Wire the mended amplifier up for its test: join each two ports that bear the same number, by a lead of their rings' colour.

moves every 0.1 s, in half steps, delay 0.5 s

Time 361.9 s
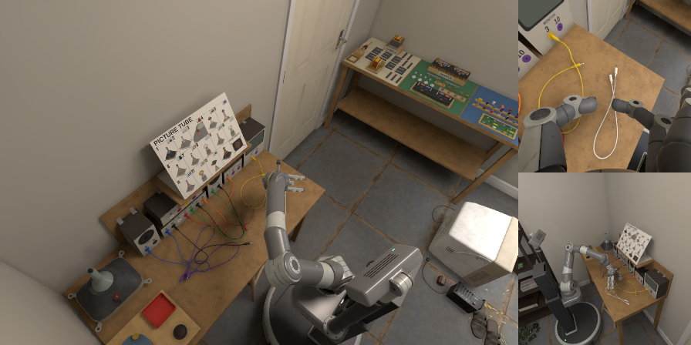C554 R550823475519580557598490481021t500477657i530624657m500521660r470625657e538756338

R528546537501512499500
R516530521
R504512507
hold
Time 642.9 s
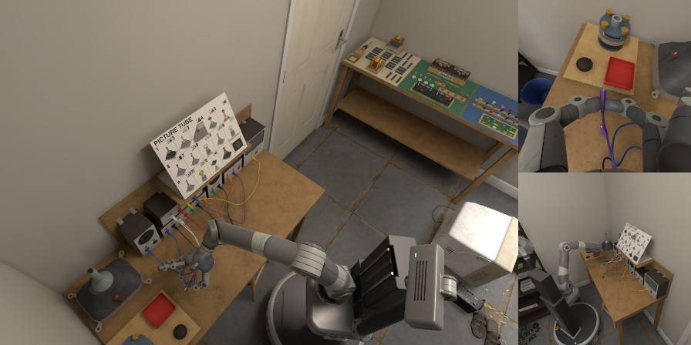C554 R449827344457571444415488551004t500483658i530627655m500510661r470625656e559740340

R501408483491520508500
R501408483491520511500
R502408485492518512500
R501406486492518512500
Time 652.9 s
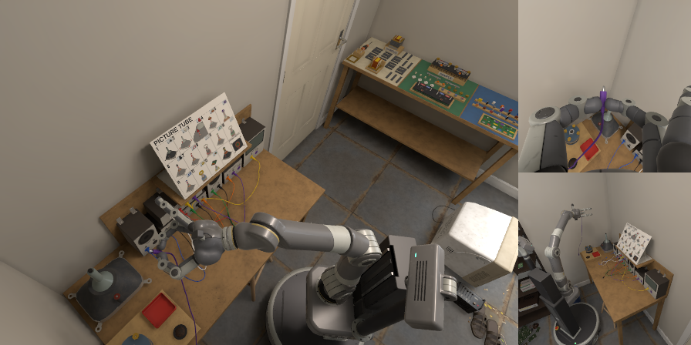C554 R449693327404526491487486598004t500483658i530626655m500510661r470625656e599727346

hold
hold
hold
hold
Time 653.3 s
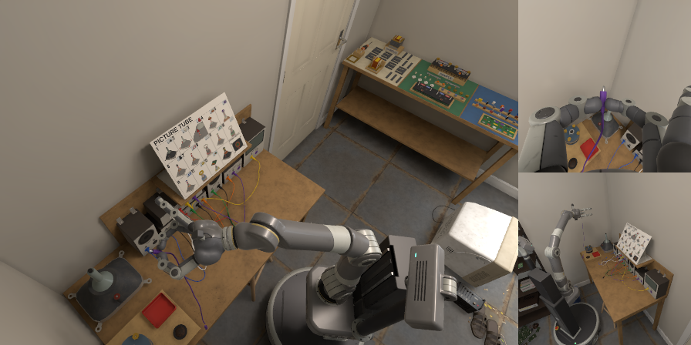C554 R449693327404526491487486598004t500483658i530626655m500510661r470625656e599727346

hold
hold
hold
hold
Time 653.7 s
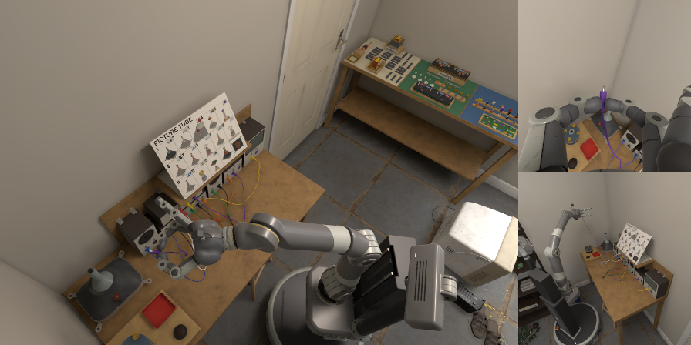C554 R449693327404526491487486598004t500483658i530626655m500510661r470625656e599727346

hold
hold
hold
hold
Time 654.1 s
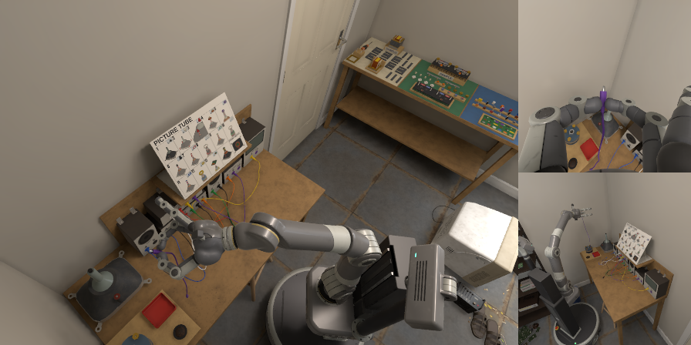C554 R449693327404526491487486598004t500483658i530626655m500510661r470625656e599727346

hold
hold
hold
hold
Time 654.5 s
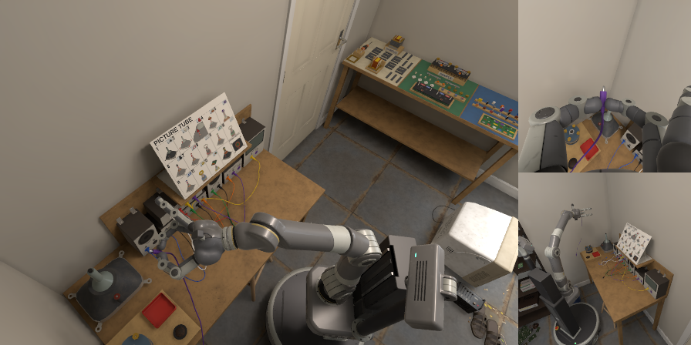C554 R449693327404526491487486598004t500483658i530626655m500510661r470625656e599727346

hold
hold
R501500501
R503500503
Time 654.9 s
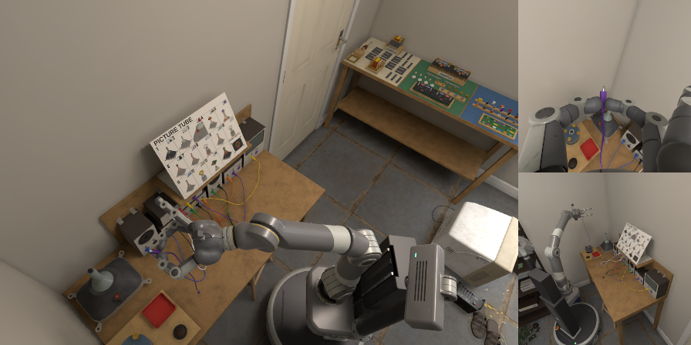C554 R449693327404526491487486598004t500483658i530626655m500510661r470625656e599727346

R507500507
R512500516500500497500
R519500523
R526500531500500497500
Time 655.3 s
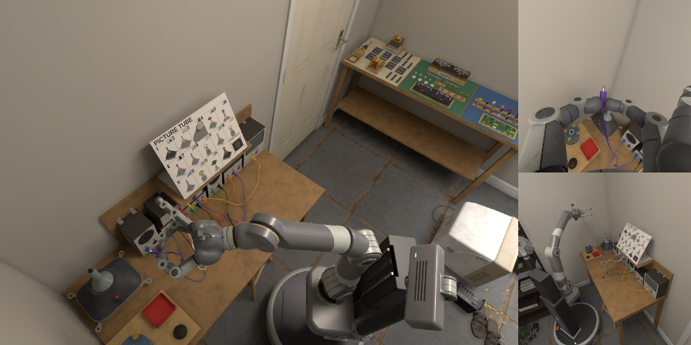C554 R449693327404526491487486598004t500483658i530626655m500510661r470625656e599727346

R532500538500500494500
R536500548502500493500
R542500554502498493500
R550500560500498492500
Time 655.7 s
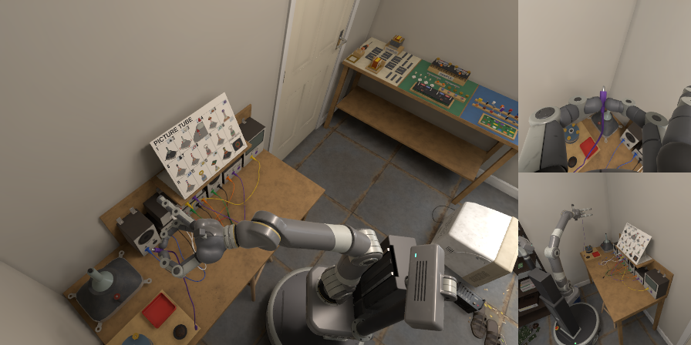C554 R450693328404526491487486598004t500483658i530626655m500510661r470625656e600727347

R555500569502498490500e530502521
R556500573502498490500e529502522
R558500572500498489500e525502518
R559500573502500487500
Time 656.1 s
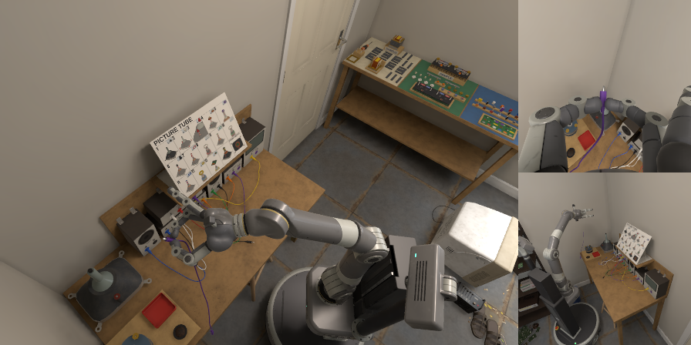C554 R457693337405530491486486598004t500483658i530626655m500510661r470625656e606726349

R559502573503500489500
R558500575502498490500
R559500573502498490500
R559500573502500490500
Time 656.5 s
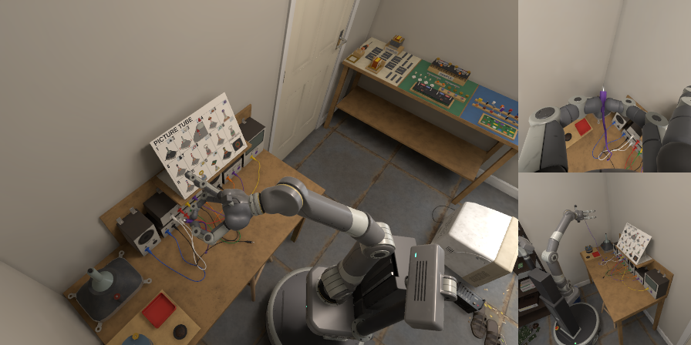C554 R469694351407535489483486598004t500483658i530626655m500510661r470625656e613727353

R559500573502500490500
R558502575502498490500
R556502573502496493500
R558502572
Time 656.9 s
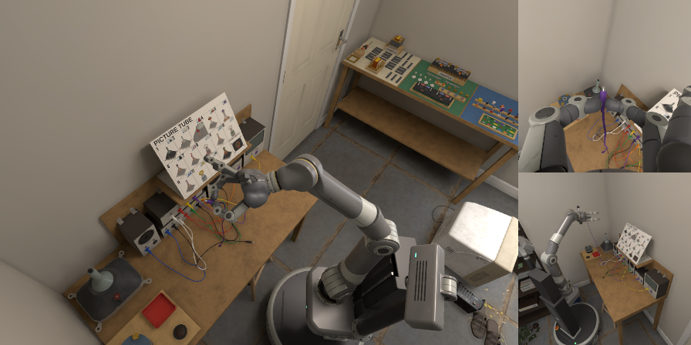C554 R482694368410542489481486597004t500483658i530626655m500510661r470625656e618727356

R559502573500498497500
R559502573e486498497
R552502569500498500500e473496492
R548502562500498500500
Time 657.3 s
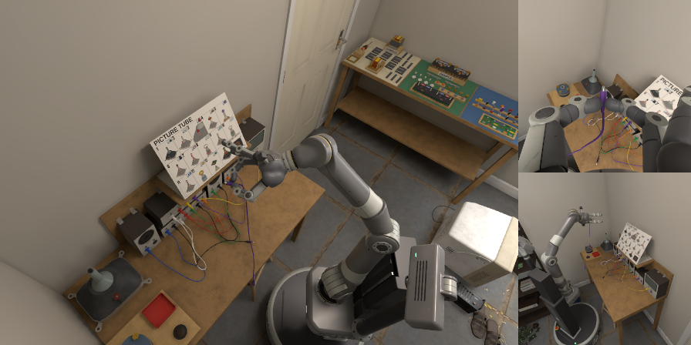C554 R495694385413548488479486597003t500483658i530626655m500510661r470625656e619728358

R543502556
R531502540499498499500e452496492
R517502522e447496486
R512502513501500499500e444498486
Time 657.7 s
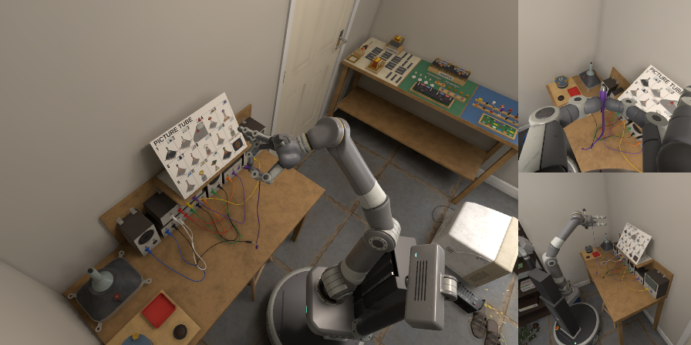C554 R508695401414550487477486596003t500483658i530626655m500510661r470625656e619728359

R515502516e433502489
R513500520e436502499
R510502520500498500500
R513504520
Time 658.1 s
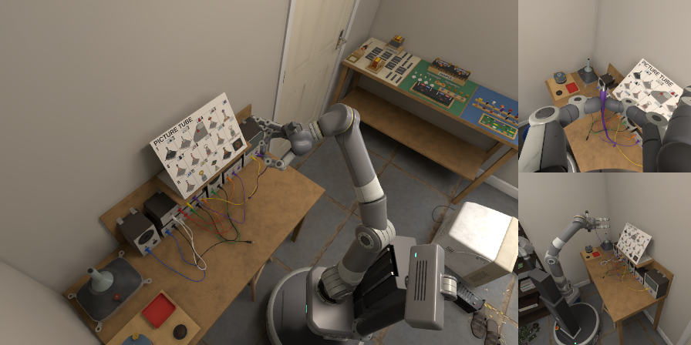C554 R517695412414549485476486596003t500483658i530626655m500510661r470625656e611727358

R512502516
R507500507
R503500503
hold
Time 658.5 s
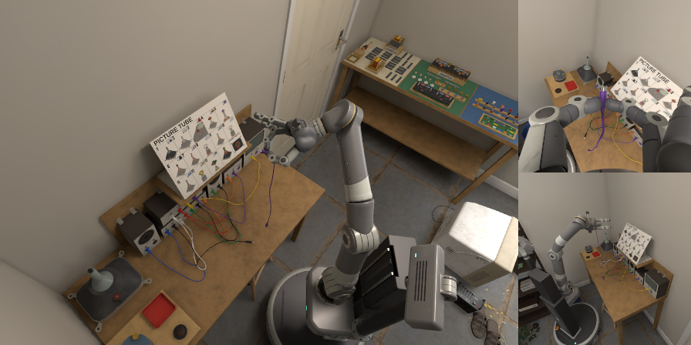C554 R520695417414550486476486596003t500483658i530626655m500510661r470625656e598727356

hold
hold
hold
hold
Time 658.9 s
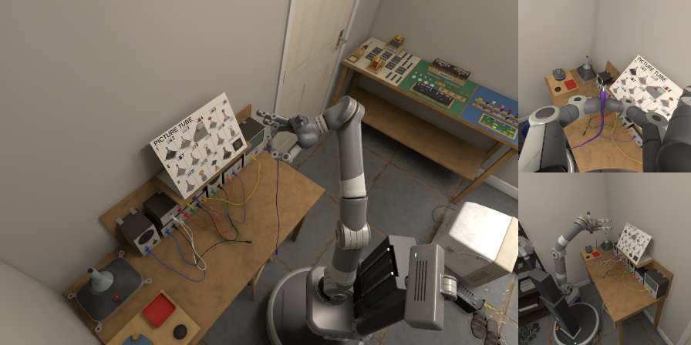C554 R523695420414549485475486596003t500483658i530626655m500510661r470625656e594728359

hold
hold
hold
hold
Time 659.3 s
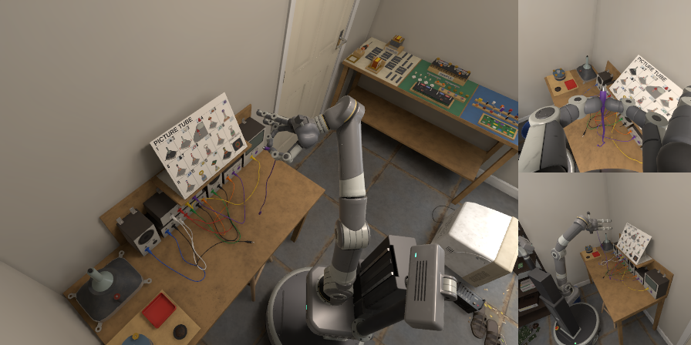C554 R523695420414550485475486596003t500483658i530626655m500510661r470625656e594728359

hold
hold
hold
hold
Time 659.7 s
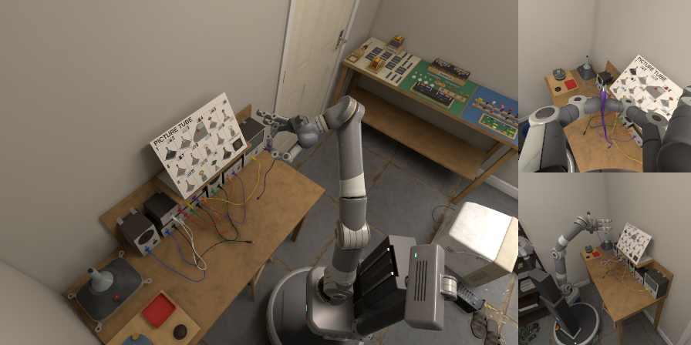C554 R523695420414550485475486596003t500483658i530626655m500510661r470625656e594728359

hold
hold
hold
hold
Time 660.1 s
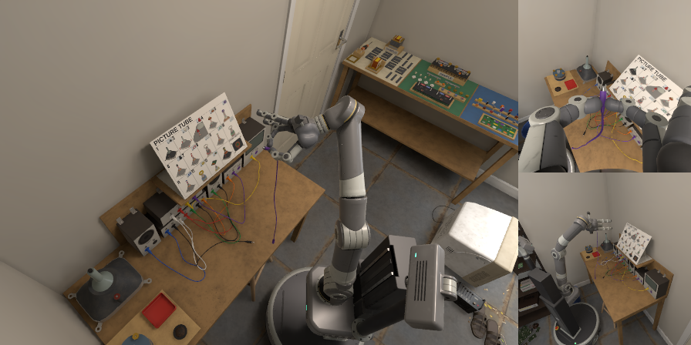C554 R523695420414550485475486596003t500483658i530626655m500510661r470625656e594728359

hold
hold
hold
hold
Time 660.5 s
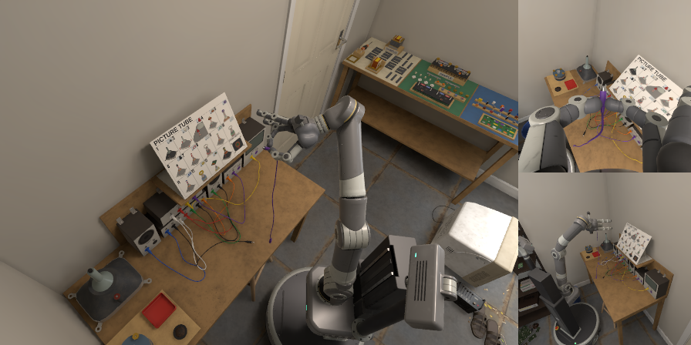C554 R523695420414550485475486596003t500483658i530626655m500510661r470625656e594728359

hold
hold
hold
hold
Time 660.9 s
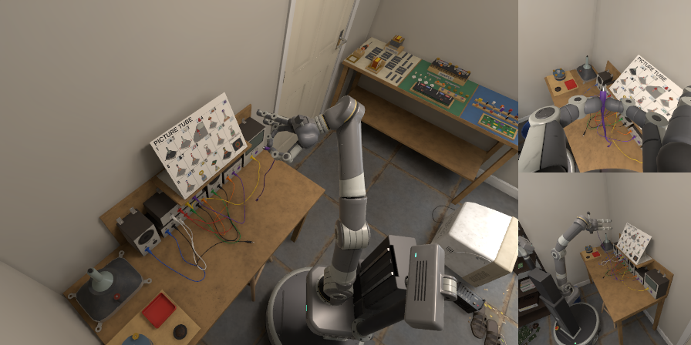C554 R523695420414550485475486596003t500483658i530626655m500510661r470625656e594728359

hold
hold
hold
hold
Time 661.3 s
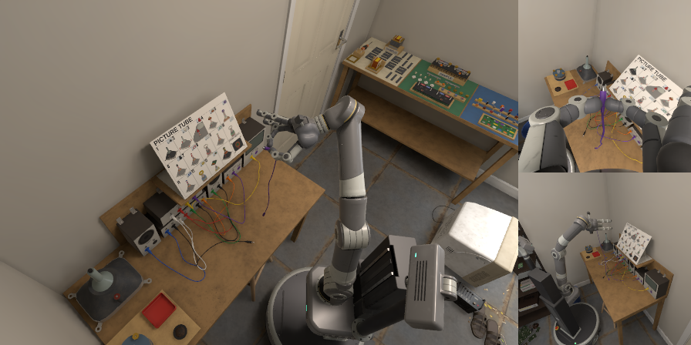C554 R523695420414550485475486596003t500483658i530626655m500510661r470625656e594728359

hold
hold
hold
hold
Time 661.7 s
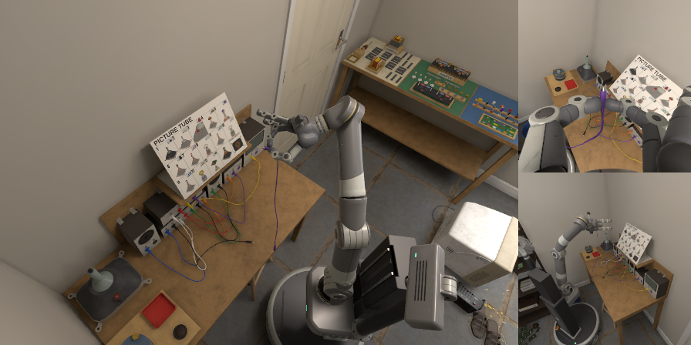C554 R523695420414550485475486596003t500483658i530626655m500510661r470625656e594728359

hold
hold
hold
hold
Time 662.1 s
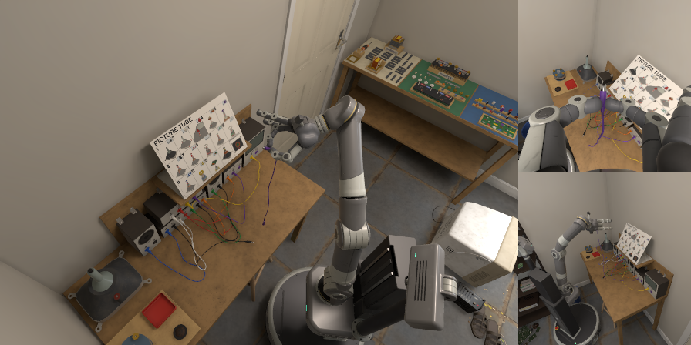C554 R523695420414550485475486596003t500483658i530626655m500510661r470625656e594728359

hold
hold
hold
hold
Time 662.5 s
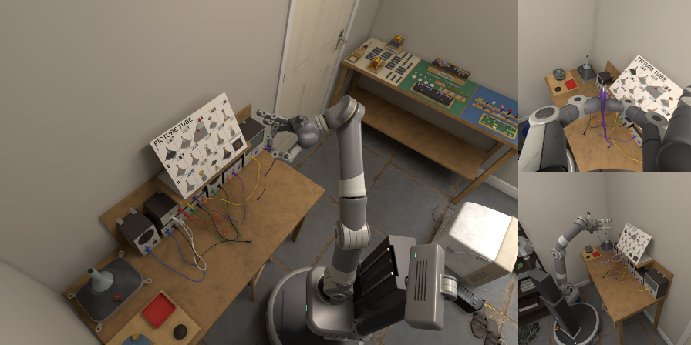C554 R523695420414550485475486596003t500483658i530626655m500510661r470625656e594728359

hold
hold
hold
hold
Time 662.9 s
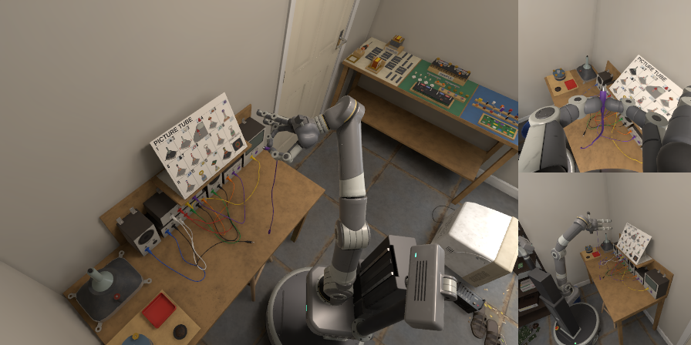C554 R523695420414550485475486596003t500483658i530626655m500510661r470625656e594728359

hold
hold
hold
hold
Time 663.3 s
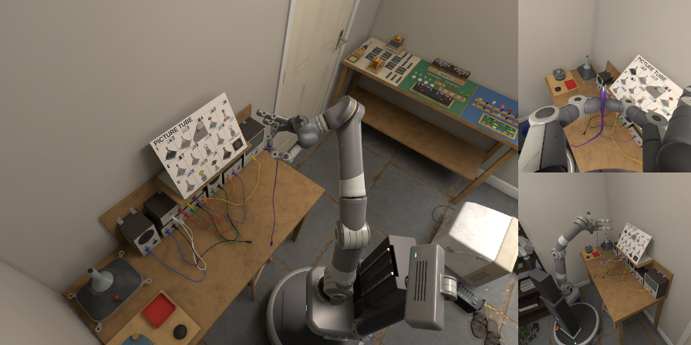C554 R523695420414550485475486596003t500483658i530626655m500510661r470625656e594728359

hold
hold
hold
hold
